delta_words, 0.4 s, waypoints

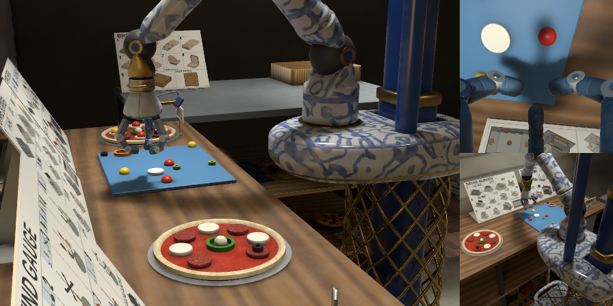R -205 373 1322, 0 100 0, -6 0 -100, 30, tips 0 -23 132, 20 11 132, -20 11 132. Base. Camera 459, 0 27 96, 100 1 0

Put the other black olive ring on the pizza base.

R left 78 down 2 away 125 cw 9 open 1t500500500i500500500m500500500
